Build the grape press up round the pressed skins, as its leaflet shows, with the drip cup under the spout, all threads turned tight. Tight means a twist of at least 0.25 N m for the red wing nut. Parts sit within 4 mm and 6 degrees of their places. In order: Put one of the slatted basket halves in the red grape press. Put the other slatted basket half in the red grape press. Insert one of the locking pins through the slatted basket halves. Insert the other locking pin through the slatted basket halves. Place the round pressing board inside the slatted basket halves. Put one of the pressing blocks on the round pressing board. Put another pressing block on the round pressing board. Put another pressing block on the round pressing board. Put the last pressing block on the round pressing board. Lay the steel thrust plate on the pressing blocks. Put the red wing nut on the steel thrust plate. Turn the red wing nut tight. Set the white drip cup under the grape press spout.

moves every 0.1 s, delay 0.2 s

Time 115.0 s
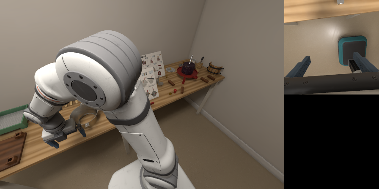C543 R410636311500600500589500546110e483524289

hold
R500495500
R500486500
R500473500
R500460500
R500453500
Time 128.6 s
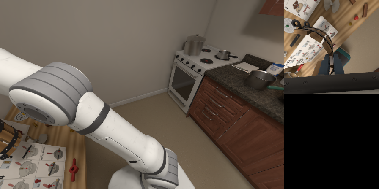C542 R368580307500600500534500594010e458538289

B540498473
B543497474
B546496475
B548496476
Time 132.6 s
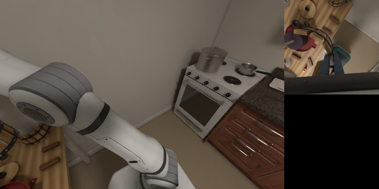C543 R368580307500600500534500594010e457538290

B545506616
B547508620
B549511623
R499499499 B551514621
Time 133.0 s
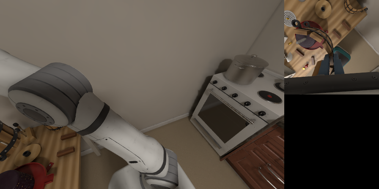C543 R368580306500600500534500594010e457538290

B550515615
B549517606
B550522593
B547522585
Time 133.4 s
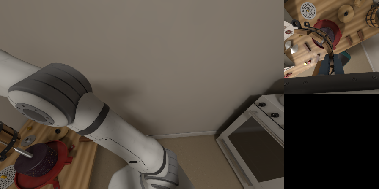C542 R367579306500600500534500594010e456538290

R497503502 B539518574
B538522561
R500498502500500501500 B536527547
R494505503 B533525547
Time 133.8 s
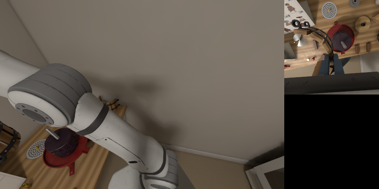C542 R367579307500600500534500594010e457538290

R504497499 B530525545
B527528534
B521528525
B515528517
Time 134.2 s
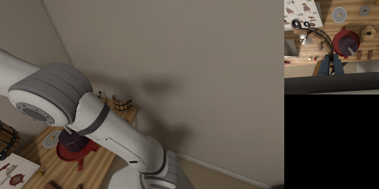C543 R368580307500600500534500594010e458537290

R503496499 B509529504
hold
hold
R502499500
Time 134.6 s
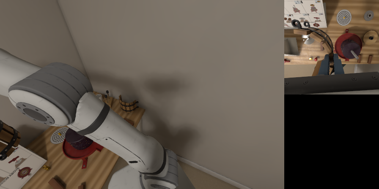C543 R368580307500600500534500594010e458538290

hold
hold
R500499499
hold
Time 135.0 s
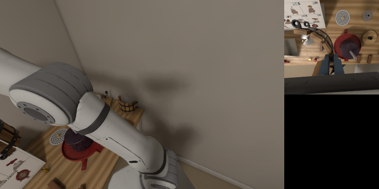C543 R368580307500600500534500594010e458537290

hold
hold
R506500505 B500500500
R513501512
R523502522500501500500
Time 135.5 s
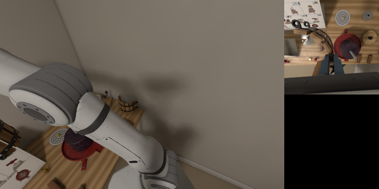C543 R368580307500600500534500594010e458537290

R532503530500502500500
R540505537
R544506542499501500500
R546508544500502500500
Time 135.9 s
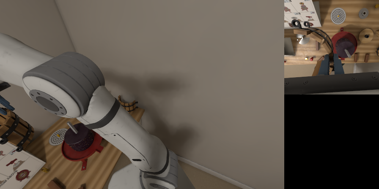C543 R379582318500600500535500594010e470530293

R545510543500502500500
R543515541500502499500
R540521538
R532527531500501500500
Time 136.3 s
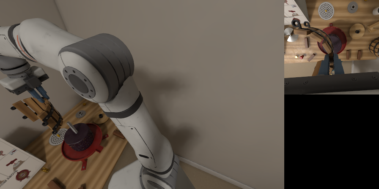C543 R398586337499600499537501593010e483526296

R524530523500501500500
R516534514
R509537508
R504531503
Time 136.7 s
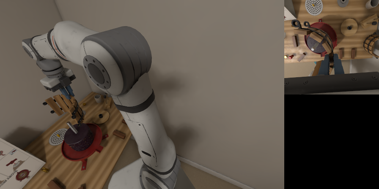C543 R411599349500600500539500592010e487525299

R501522501
R500511500
hold
hold
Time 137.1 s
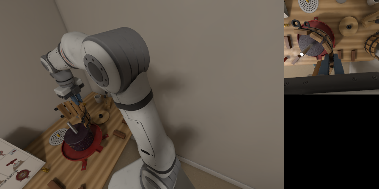C543 R413611351500600500539500592010e485525300

hold
hold
R501508499
R501518499
R501531499500501500500
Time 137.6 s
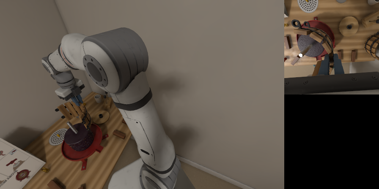C543 R413612351500600500539500592010e485525300

R501541499
R500547499
R500546499
R500538497
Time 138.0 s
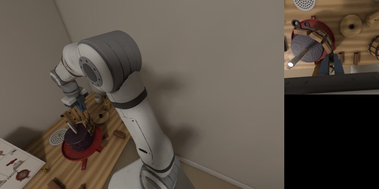C543 R413630351500600500540500592010e480528303

R499528495
R496517490
R494511487
R496508489
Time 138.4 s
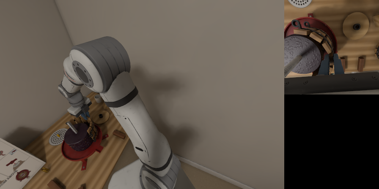C543 R412643348500600500540500592010e475531306

R498507494
R499503497
hold
hold
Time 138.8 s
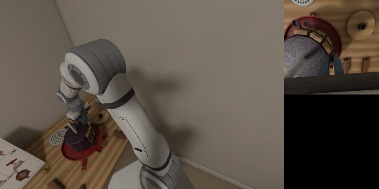C543 R411646345500600500540500592010e473532305

hold
R500500500500500500511
hold
hold
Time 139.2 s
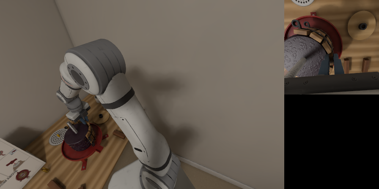C543 R411646345500600500540500592010e473532305

hold
hold
hold
R500492501
R501485502
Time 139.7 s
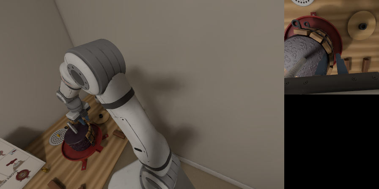C543 R411646345500600500540500592021e473532306

R506483507
R512486513500500500503
R521493524
R529500535500500500504
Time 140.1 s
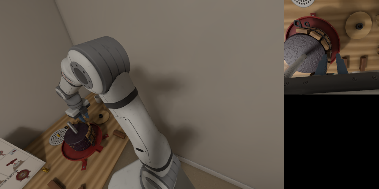C543 R413640348500600500540500592021e477530305

R536506543
R539512547
R540516548
R540518549500500500504
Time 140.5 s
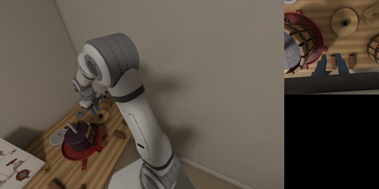C543 R425642363500600500540500592025e481530310

R541519548
R540519547
R537517545
R533515540
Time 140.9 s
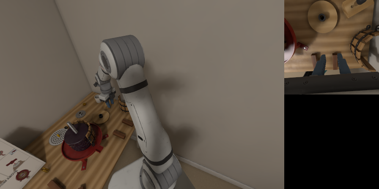C543 R445650387499600499540501592029e485535325

R525512530501501499500
R516508519501501499503
R507503509
hold
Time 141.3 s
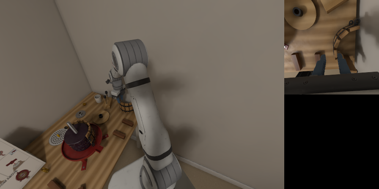C543 R456656399500600499541501591029e488539333

hold
hold
hold
hold
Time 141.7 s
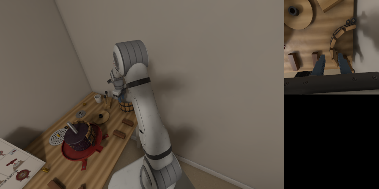C543 R457656401500600500541500591032e488540335

R500506499500500500497
R501512499
R501518500
R502520500500501500494
R501519499
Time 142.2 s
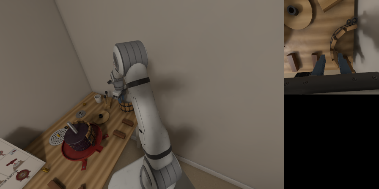C543 R457659401500600500541500591029e487542337

R501514499
R500508499
R500502500
hold
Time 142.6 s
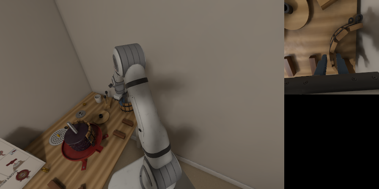C543 R457666401500600500542500591023e486544339

hold
R500500500500500500477
hold
hold
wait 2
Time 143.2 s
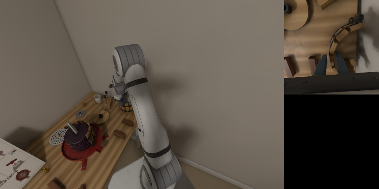C543 R457667401500600500541500591018e486544340

hold
hold
hold
R501490500
R501478500
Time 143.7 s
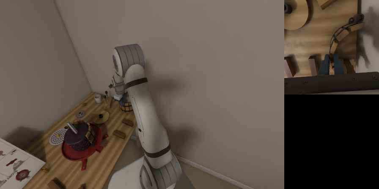C543 R457667401500600500541500591010e486544340

R500461500
R499448499
R498438498
R496434495
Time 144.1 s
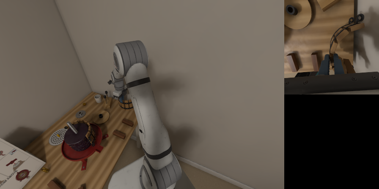C543 R457652400500600500542500591010e489538333

R492435488
R487437481
R481442473
R476449466
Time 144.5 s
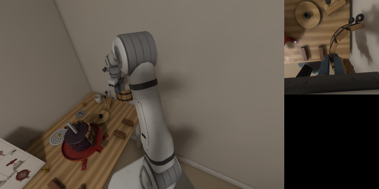C543 R454624395500600500542500591010e494530319

R471457459
R468464454
R466472450
R464477448500499501500
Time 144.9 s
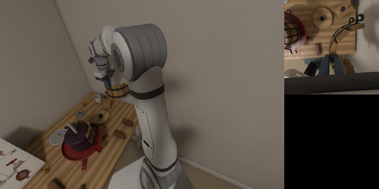C543 R442605378500600500541500591010e496524306

R463479447
R463480446
R463481446
R463481447
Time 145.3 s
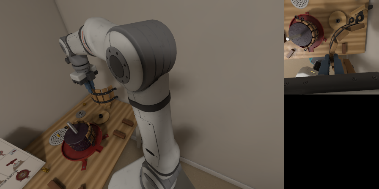C543 R427595355500600500541500591010e496522295

R463482446
R462483446
R462489447500499500500
R463496449
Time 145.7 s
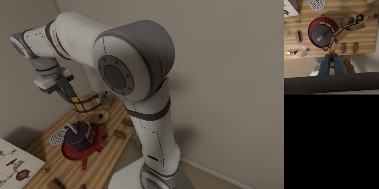C543 R411587332500600500541500591010e494522290

R468505455
R474515463
R481526472
R485535480
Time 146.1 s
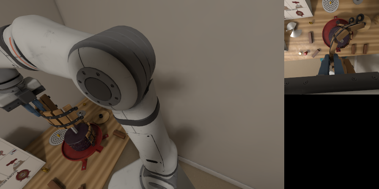C543 R399587314500600500540500592010e489523288

R491544487
R496548493
R499539497
R500526500
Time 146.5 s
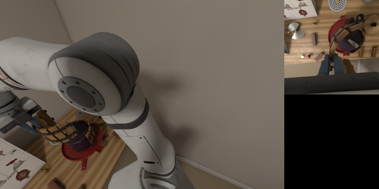C543 R393606306500600500540500592010e481525287

R500512500
R500503500
R500499500
hold
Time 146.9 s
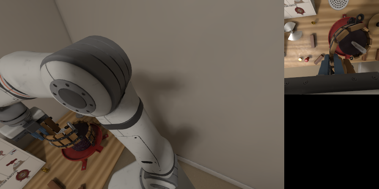C543 R393614306500600500540500592010e479526287

R501500500
R501507500
R501516499
R501529499
R501539499
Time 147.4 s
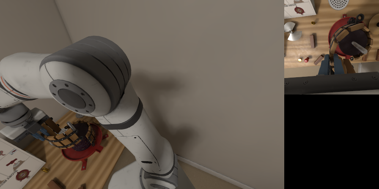C543 R393617306500600500540500592010e478526287

R500545500
R500546500
R500540500
R501531500
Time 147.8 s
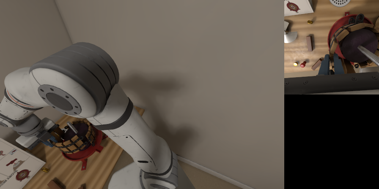C543 R393634306500600500540500592010e473528288

R501520500
R500511500
R500505500
hold
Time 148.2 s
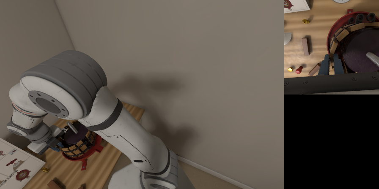C543 R393647306500600500540500592010e466532290

hold
R502500502
R504499504
R505499508500500500500
R505499510
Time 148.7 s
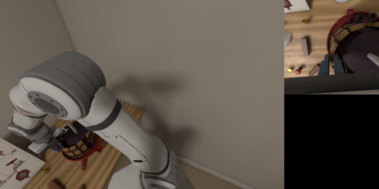C543 R394647306500600500540500592010e466532290

R504499510
R504499509
hold
R502500503
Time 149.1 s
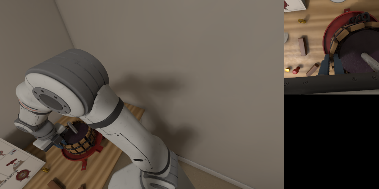C543 R395647310500600500540500592010e467532292

hold
hold
R501499503
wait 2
R501500502
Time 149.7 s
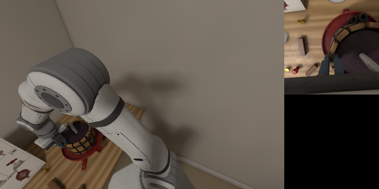C543 R396647311500600499540501592010e467532292

hold
hold
R500501500500500499511
hold
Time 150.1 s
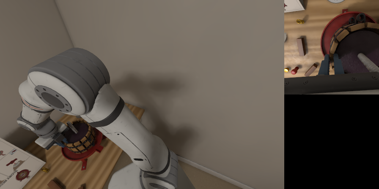C543 R396647311500600500540500592010e467532292

R500501500500500500500
hold
hold
hold
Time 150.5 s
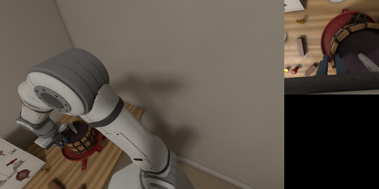C543 R396647311500600500540500592021e467532292

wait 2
R500492501
R500481501
R500466501
R501455502
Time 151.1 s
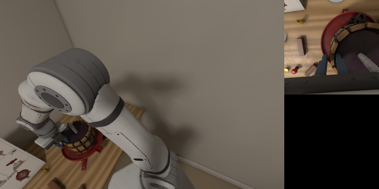C543 R396644311500600500540500592021e469531291

R502450508500501500500
R504453514500502500503
R505462521500503500500
R505472527500504500504
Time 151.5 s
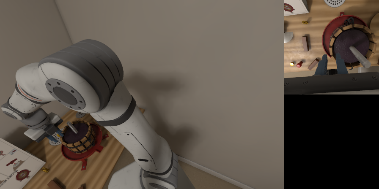C543 R396628313500600500540500591021e476527290

R507483536500506499500
R509492544500507499503
R511503551500507500500
R512512557500508500503
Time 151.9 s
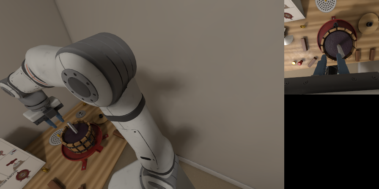C543 R399614327500600500548500588028e480526295

R513518559500509500500
R513521559501508500503
R513523558501508500500
R513523558501508500503
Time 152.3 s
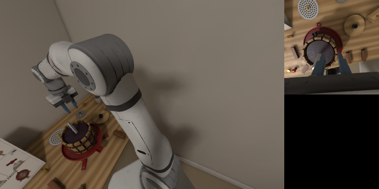C543 R405620352500600499558501581034e477530306

R512523558501509500500
R513522558501509500503
R513523558501508500500
R512524558500508500500
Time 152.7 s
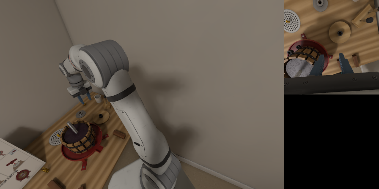C543 R409629374500600499567501575037e474536316

R512525556500508500500
R512526554501508500504
R510524545501507500500
R507522534501505500500
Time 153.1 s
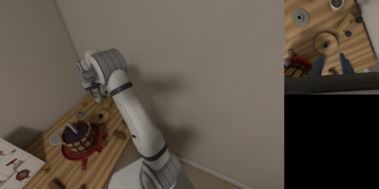C543 R416640402500600499576501565044e470550337

R504518520
R502514508501501500500
R500507502
hold
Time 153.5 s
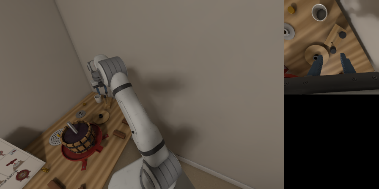C543 R418650415500600499580500560044e469558344

hold
R500500499
R500501499500500500497
R500506500
R500512500500500500497
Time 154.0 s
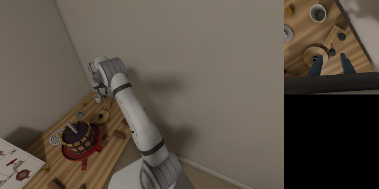C543 R418651415500600500580500560044e468559344

R501518500
R501521500
R501520500
R500516500
